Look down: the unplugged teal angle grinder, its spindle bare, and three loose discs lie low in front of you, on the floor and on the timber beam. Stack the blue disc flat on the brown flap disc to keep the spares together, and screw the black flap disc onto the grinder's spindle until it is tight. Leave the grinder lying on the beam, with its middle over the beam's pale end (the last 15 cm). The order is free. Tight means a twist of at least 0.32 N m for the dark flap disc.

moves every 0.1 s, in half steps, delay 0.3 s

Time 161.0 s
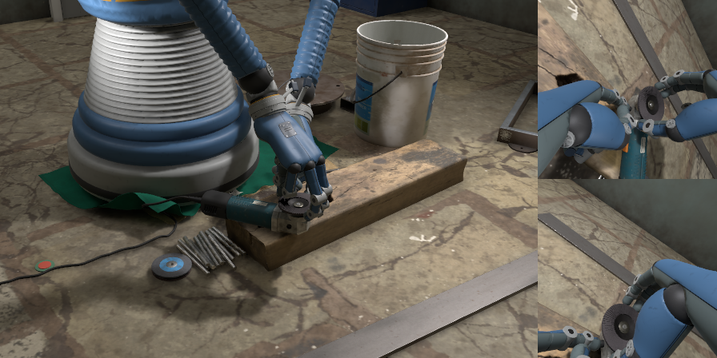C530 R519701574500600500559500419098t526510698i542635700m511634700r482569590e436545583 L503704600433526430436432536000t555376651i552325693m510435603r482440595e542586730

R500496500m500509500r500498509
Rr500499508 L496494501500502500500
R500496500500494500500r500498507
R501496498500458500500t500501500r500499505
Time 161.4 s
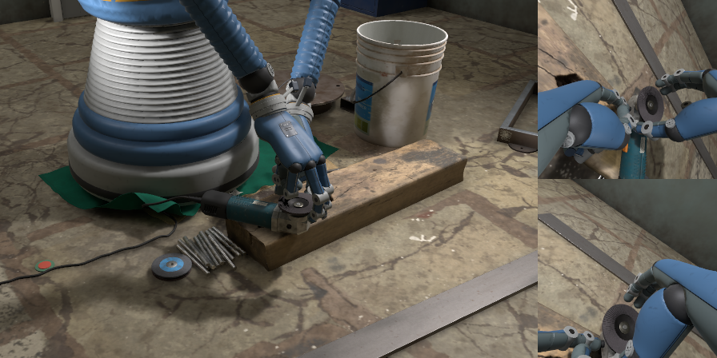C530 R519701574500600500559500419119t526502698i542647700m511648700r482566598e436545583 L503704600433526430436432536000t555376651i550324693m510435603r482440595e543586729

R501496496500418500500t500501500
R501498498500384500500e442494445 Li500501501
R497498501502370501500
R494496504503372499500
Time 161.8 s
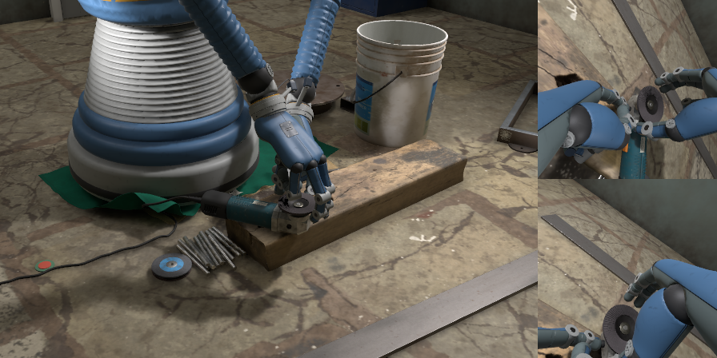C530 R520700573500600500575500434119t526502698i542647700m511648700r482565606e435543581 L503704600433526431437432536000t555376651i550324693m510435603r482440595e543586729

R492496499501380498500
R488496498501392498500
R485500495501412498500 Li499500500
R485500493501430496500 L496494499
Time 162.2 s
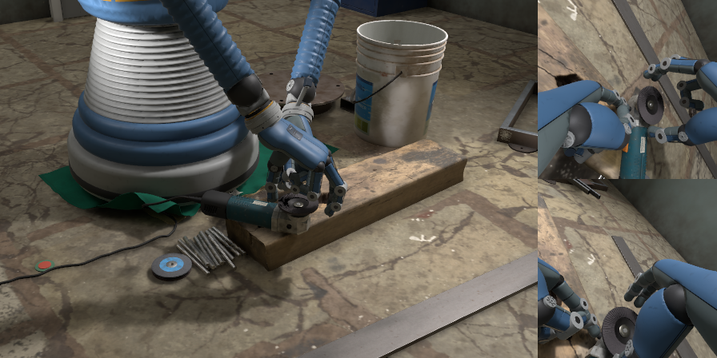C530 R521700575499600500599501488119t526502698i542647700m511648700r482565606e426544574 L503704600433526431436432536000t555376651i550325694m510435603r482440595e543586729

R489500496501442496500
R491500497501448496500
R494498500501450496500
R495498503501462498500
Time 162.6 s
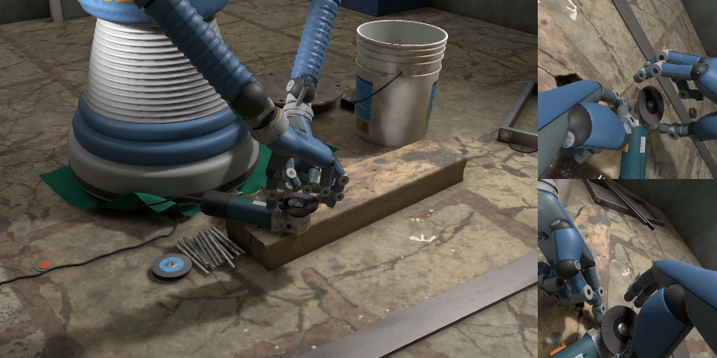C530 R520700574499600500595501531119t526502698i542647700m511648700r482565606e420554576 L503704600433526431436432536000t555376651i550324694m510435603r482440595e543586729

R497496503501476498500
hold
Li501500500
hold
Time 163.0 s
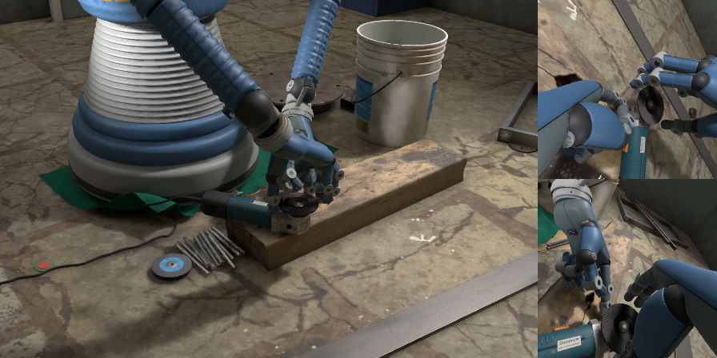C530 R519701574500600500585499552119t526502698i542647700m511648700r482565606e424560585 L503704600433526431436432536000t555376651i549324694m510435603r482440595e543586729

Rt500502500i500498500m500499500
Rt500510500i500489500m500490500
Rt500512500i500487500m500488500
Rt500512500i500488500m500488500 Li501500499
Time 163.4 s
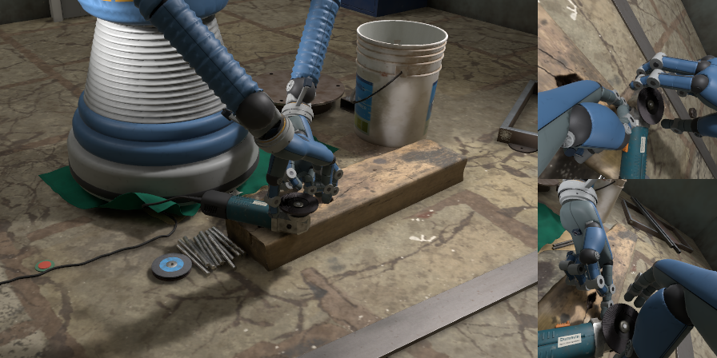C530 R520701574500600500585499553119t526503698i542647700m511648700r482565606e425561586 L503704600433526431437432536000t555376651i550324694m510435603r482440595e543586729

Rt500511500i500495500m500489500
R497494503500500500500t500498500i499500500m500495499
Rt500501500i500498500m500499499
Rt500512500i500493500m500495499r500500497 Li500501501
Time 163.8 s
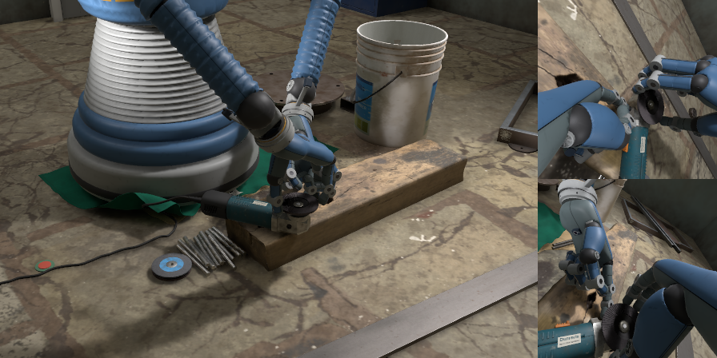C530 R520701574500600500585500553094t526513698i542634700m511633700r482565606e425561586 L503704600433526431437431536000t555376651i550324693m510435603r482440595e543586729

R497494501t501524499i499489500m500491499r500500495 Li500502501
Rt502529498i499486499m500488498r500500495 Li500501501
Rr500500495
Rt502529498i499485499m500486498r500500495 L494492494
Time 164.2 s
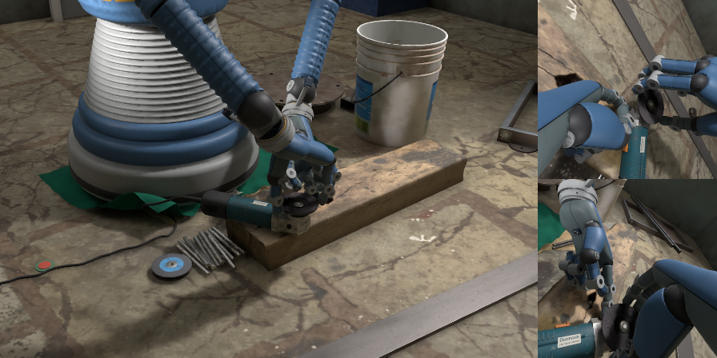C530 R520701574500600500585500553093t526514698i542633700m511632700r482565603e425561586 L503704600433526431437432536000t555376651i550324693m510435603r482440595e543586729

Rr500501496 L492490485
Rr500501496 L491490482
Rr500501496
Rr500501496 L492490491
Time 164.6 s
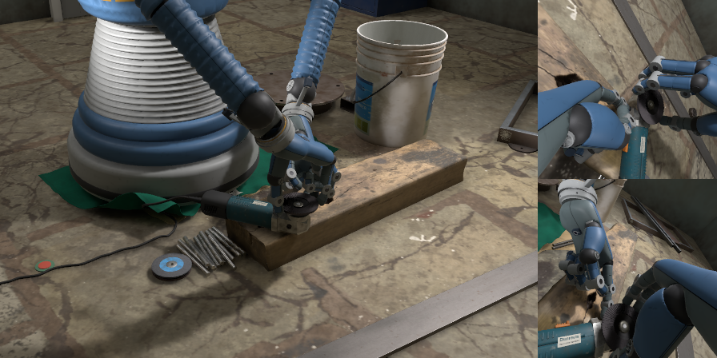C530 R520701573500600500585500553092t526514698i542632700m511631700r482565596e425561587 L503704599433526431437431536000t555376651i549324693m510435603r482440595e543586729

hold
R500494506500510500500m499488498r500502498 Li502500500
R500494506500524500500
R498494506500538500500r499502498 Li502499499
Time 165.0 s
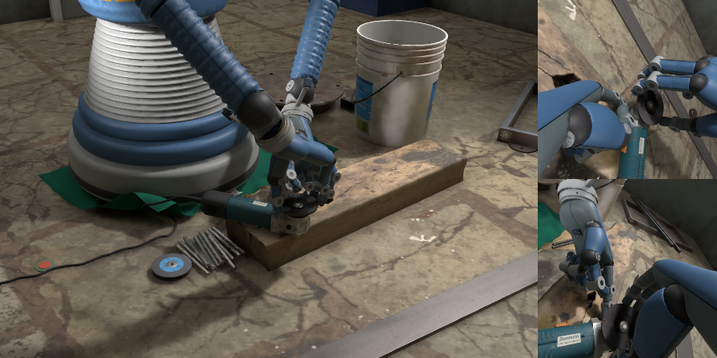C530 R520701573500600500585500553092t526514698i542632700m511631700r482567592e425561587 L503704598433526430436432535000t555376651i549325694m510435603r482440595e542587729

R498494506501552498500
R498494506501564498500
R498494506501574498500
R498494506503578499500
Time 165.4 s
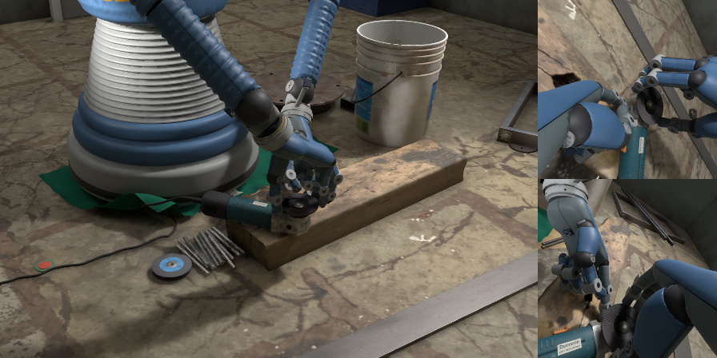C530 R520701573499600499593501536092t526514698i542632700m511631700r481569590e421557579 L502704598433526430436431535000t555376651i550324693m510435603r482440595e542587729

R499494504503580499500e541446491
R497494503503580499500
R497494501500582500500 Li502501501
R497496501499582502500
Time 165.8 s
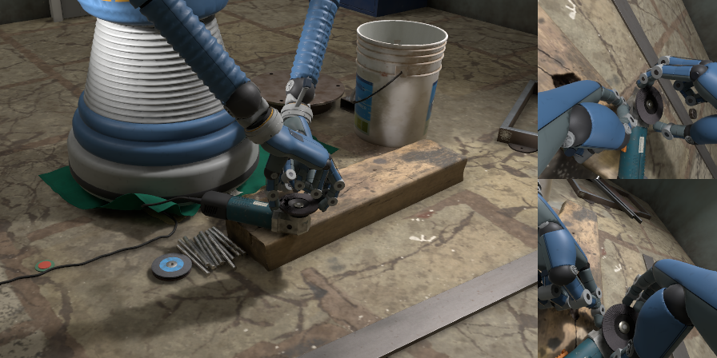C530 R520701573500600500600500501092t524514698i542631700m510631700r481569590e421548572 L502704598433526430436431535000t555376651i550324693m510435603r482440595e542587729

R497496501499582502500t505529498e560484541
R496496501499580502500 Le499496489
R496496501499580502500
R497496503499580502500
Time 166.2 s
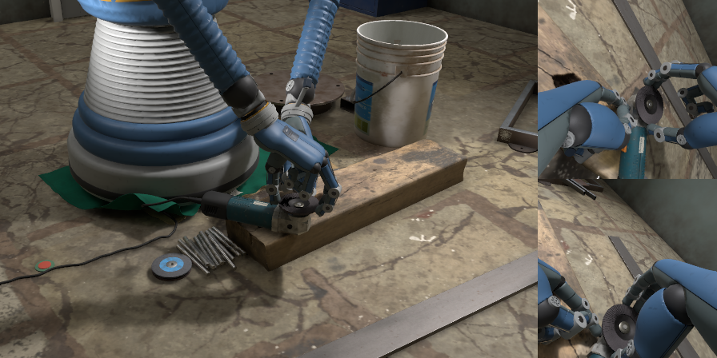C530 R520701573501600501591499459092t524514698i542632700m510631700r481569590e429543575 L503704598433526430436431535000t555376651i550324693m510435603r482440595e542587729

R496494505499568504500
R497494508499546504500t505529497
L496492501i501501500
L497494509
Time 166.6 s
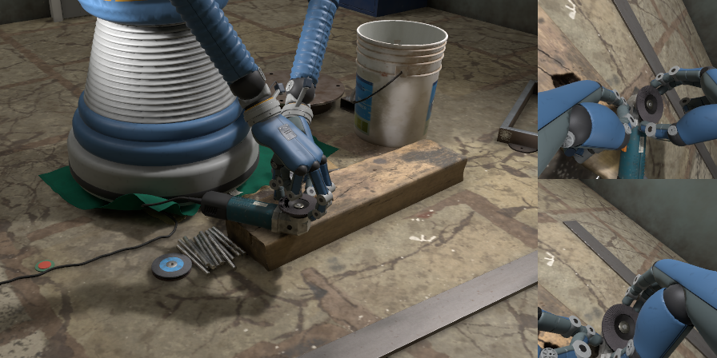C530 R519701573501600501567500426092t525514698i542632700m510631700r481569590e434544581 L503703598433526430437431535000t555376651i551324693m510435603r482440595e541587729

Rt502514500i499492500m500493499 L499496515
Rt499499500i500499500m500499500
Rt499498500i500501500m500501500
Rt499497500i500502500m500502500
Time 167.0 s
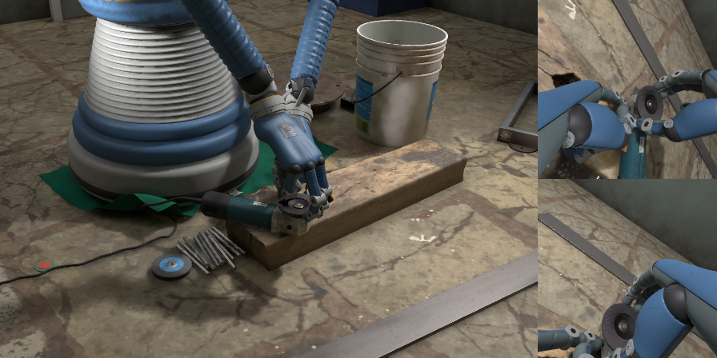C530 R519701573500600500559500419092t527515698i542633700m510632700r481569590e436545583 L503704599433526430436431535000t555376651i551324693m510435603r482440595e541587730

Rt499497500i500503500m500503500 Li500501501
Rt500493500i500508500m500509500r500498504 Li499501501
Rt500490500i500512500m500515500r500498508
Rt501493500m501511500r501498508
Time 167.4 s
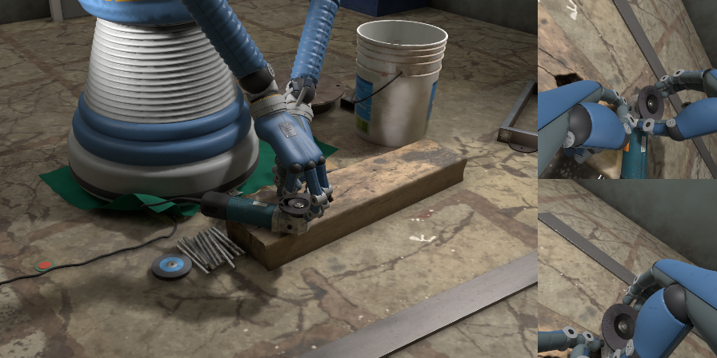C530 R519701573500600500559500419098t526511698i542636700m510635700r481569590e436544583 L503704600433526431437432536000t555376651i551324693m510435603r482440595e542586729

Rr501499509
Rm500500499r501498508
R501498498501478498500r500498506
R503496499501438498500r500499504 Li500500499
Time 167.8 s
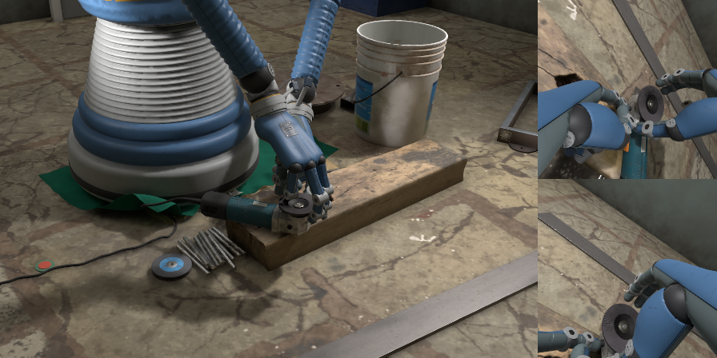C530 R519701573500600500559500419120t526502698i542647700m511648700r482566599e436544583 L503704600433526431437432536000t555376651i550325694m510435603r482440595e542586729

R503498499501400498500e455490451
R499496502500374500500e426508437
R496496505500368500500
R493496502501374498500
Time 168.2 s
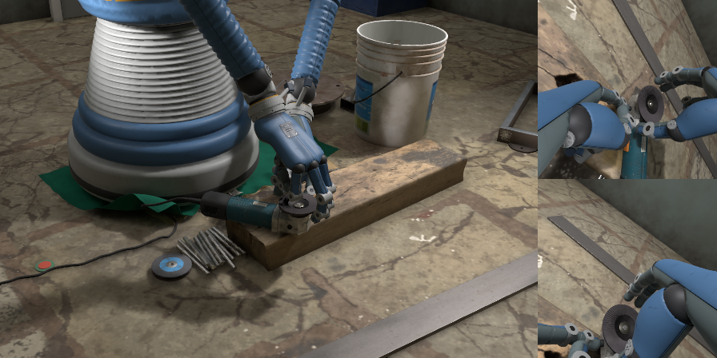C530 R520701573500600500575500434120t527502698i542648700m511648699r482565606e435543580 L503704600433526431437432536000t555376651i550325693m510435603r482440595e542586729

R492496499501382498500
R487498496501400498500e444576511 Li499501501
R485500493501420496500e466572527 Li500500501
R487498494503436497500e487564540
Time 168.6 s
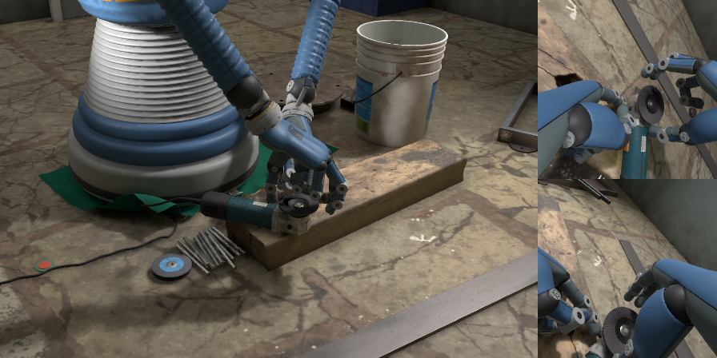C530 R521700575499600499600501496120t527502698i542648700m511648699r482565607e425546574 L503704600433526431437432536000t555376651i550325693m510435603r482440595e542586730

R492498497503446497500e507560555
R496498501501450496500e530558573
R495498503501456498500 Li500499499
hold
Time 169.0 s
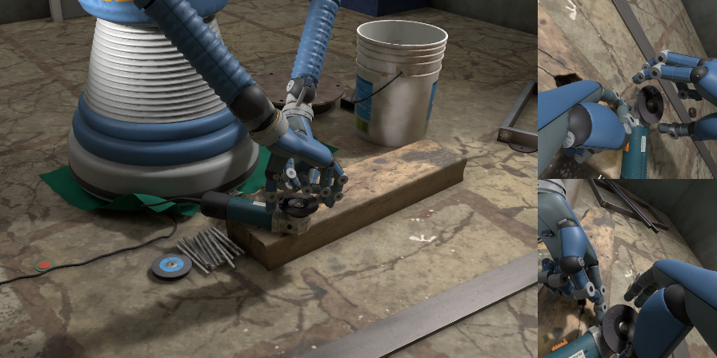C530 R520701574499600500593501536120t527502698i542648700m511648699r482565607e422554577 L503704600433526431437432536000t555376651i550325694m510435603r482440595e542586729

hold
hold
hold
Li501500500
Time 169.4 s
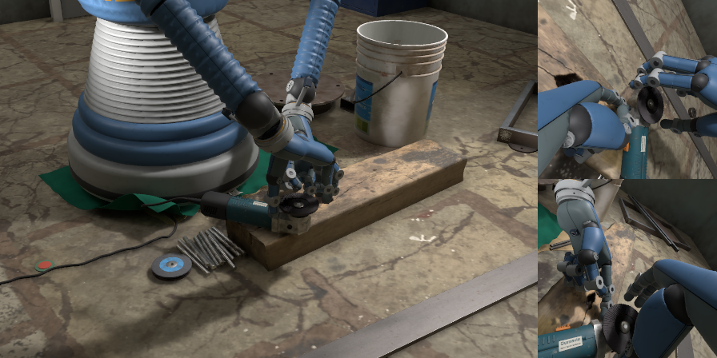C530 R519701574500600501585499553120t527502698i542648700m511648699r482565607e426560586 L503704599433526431437432536000t555376651i550324693m510435603r482440595e542586729

Rt500506500i500494500m501493501
Rt500511500i500489500m501488501
Rt500511500i500489500m500488500
Rt500510500i500489500m500488500
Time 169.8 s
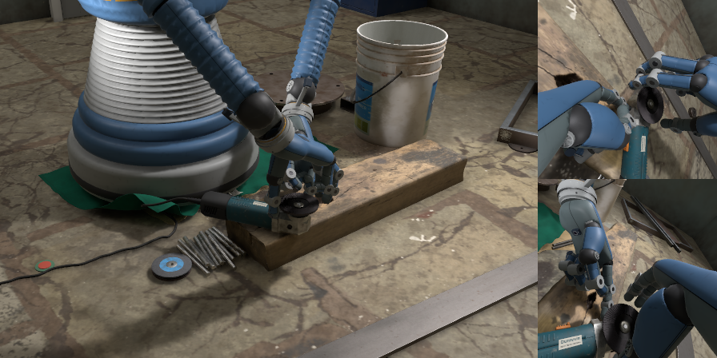C530 R520701574500600500585500553117t527503698i542646700m511646699r482565607e426560587 L503704599433526431437432536000t555376651i550324693m510435603r482440595e542586729

Rt500503500i500490500m500495500
Rt500496500i499500500m500500499 Li500501501
R497494501500498500500t500507500i499498500m500497499r500500498
Rt501519499i499494499m500492498r500500495
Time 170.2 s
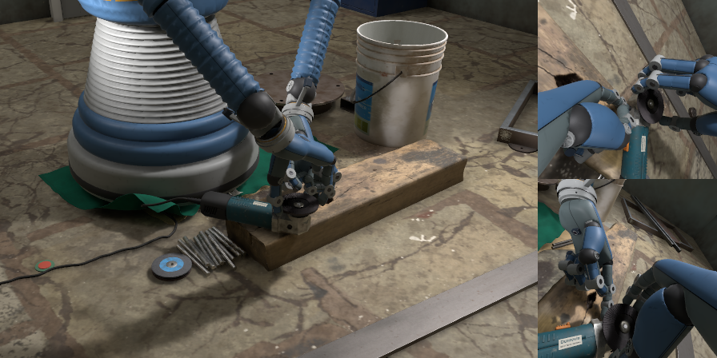C530 R520701574500600500585500553095t527512698i542633700m511633700r482565607e427560587 L503704600433526431437432536000t555376651i550324693m510435603r482440595e542586729

Rt501528498i499487499m499486498
R497492503r500500495
Rt500527498i499484499m500484498r500500495 L497494497
Rr500501495 L495490490
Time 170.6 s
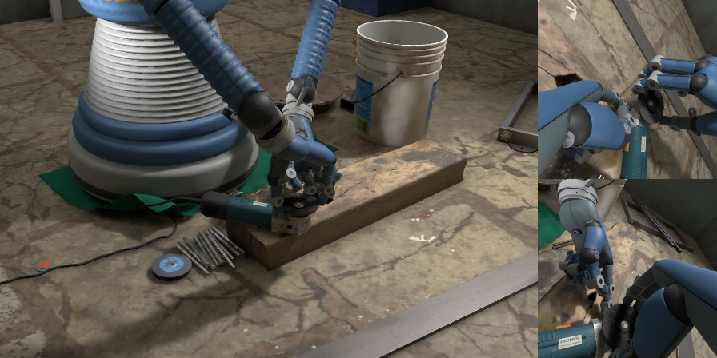C530 R520701573500600500584500554092t527514698i542633700m511632699r482565602e427561588 L503704600433526431437432536000t555376651i550325694m510435603r482440595e542586729

Rr500501496 L493488483i501500499
Rt501528498i499486499r500501496
Rr500501496
hold
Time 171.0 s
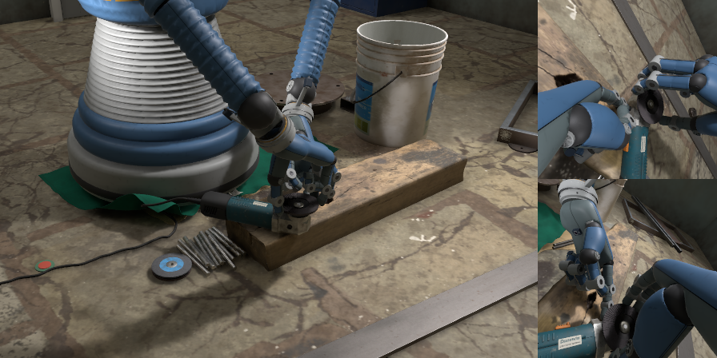C530 R520701574500600500584500554092t527514698i542632700m511631699r482566596e427560588 L503703599433526431437431536000t555376651i550325693m510435603r482440595e542586729

R499494504500506500500r500502497
R499494504500520500500 Li502501501
R499494504500534500500
R497492503501548498500
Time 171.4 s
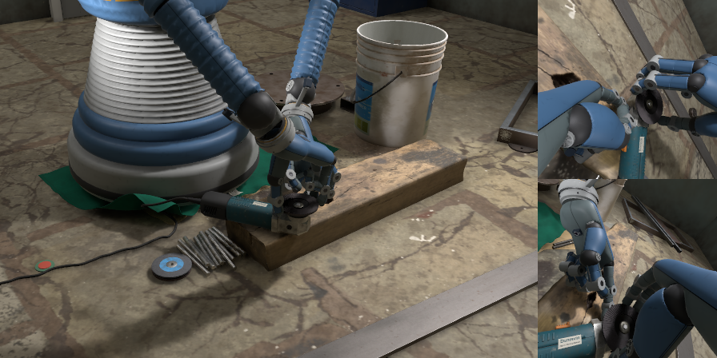C530 R520701573500600500585500553092t527513698i542631700m511631699r482567592e427560588 L502703598433526431437431535000t555376651i549324693m510435603r482440595e541587729

R497492503501560498500 Li502500500
R497492503501568498500
R499492504501574498500
R499492504503578499500
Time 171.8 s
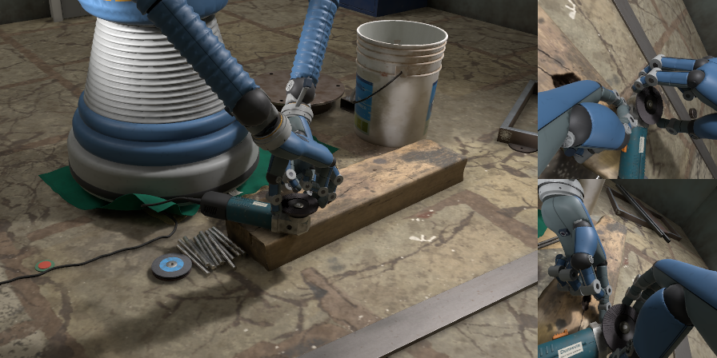C530 R520701573500600499595501530092t526513698i542631700m511631699r482568591e421555578 L502703598433526430437431535000t555376651i550325694m510435603r482440595e541587729

R499492504503580499500
R499494502502580501500
R499494502500578500500t504529497r499501499 Li503499500
R498494499499578502500
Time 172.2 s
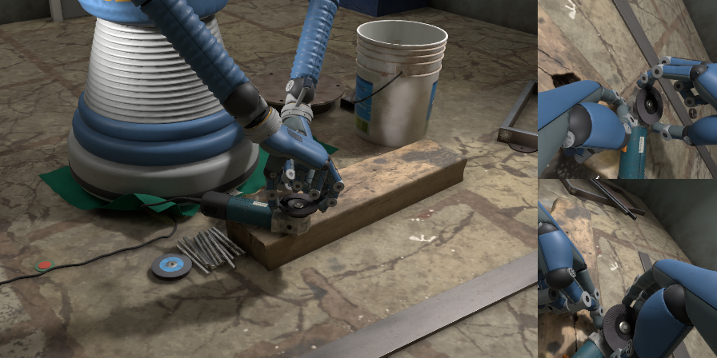C530 R520701573500600500599500490092t525513698i542631700m511631700r482568591e421548572 L502703598433526430437431535000t555376651i550325693m510435603r482440595e541587729

R497494501499578502500
R497494501499572502500
R497494503499552502500t505529498i498487499
hold
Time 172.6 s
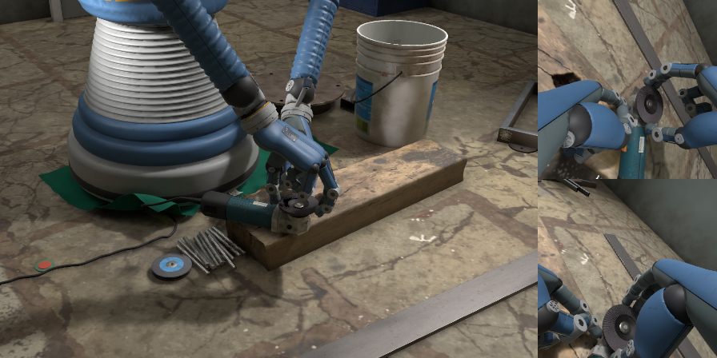C530 R520701573501600500589499455092t525513698i542631700m511631700r481569590e427544575 L502703598433526430437431535000t555376651i550324694m510435603r482440595e541587729

hold
Li502500499
hold
hold
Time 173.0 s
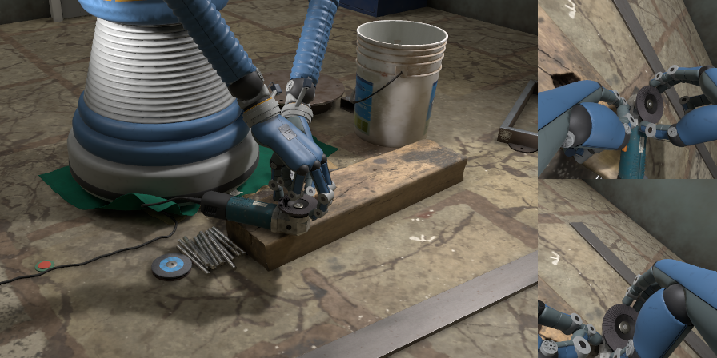C530 R519701573501600500577499436092t527514698i542631700m511631700r481569590e431544578 L502703598433526431437431535000t555376651i551324694m510435603r482440595e541587729

R499494502 L497494503i501500500
R500494500t502522499i499489499m500489498 L497496508499500497500
Rt501507500i500496500m500496500
R500494500t500499500i500501500m500501500
Rt500498500i500502500m500502500
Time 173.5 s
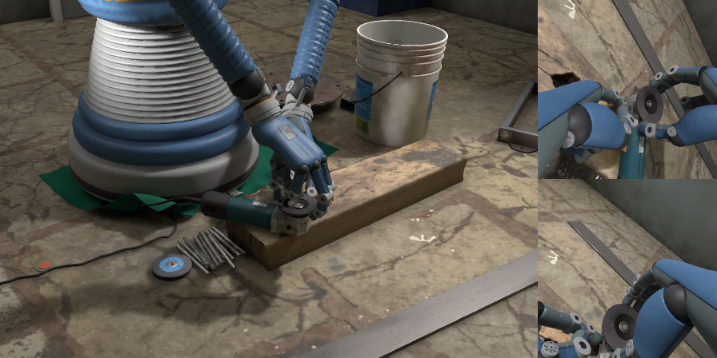C530 R519701573500600499577499436092t527514698i542632700m511631700r481569590e431544578 L502703598433526431437431535000t555376651i551324693m510435603r482440595e541587729

Rt500497500i500503500m500503500
Rt500496500i500504500m500504500
Rt500489500i500512500m500513500r500497507
Rt499492500i500512500m500512500r501495510 Li500500501
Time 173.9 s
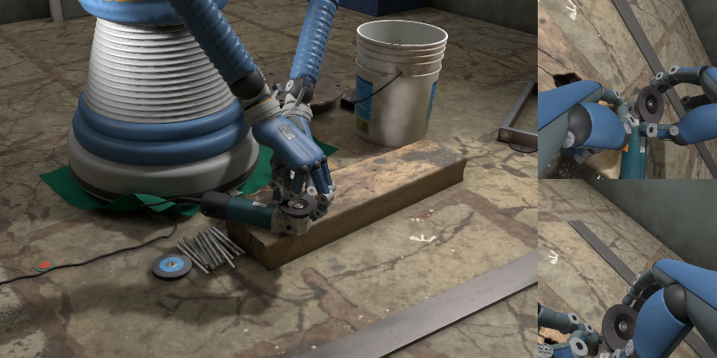C530 R519701573500600500577500436097t527511698i542634700m511634700r481569590e432544578 L502704599433526430436432535000t555376651i551324693m510435603r482440595e541587730

Rr501496511
Rr500499509
R497496501500494500500e494508498
R500496500500466500500t500501500r500501504e485502487 Li500499499
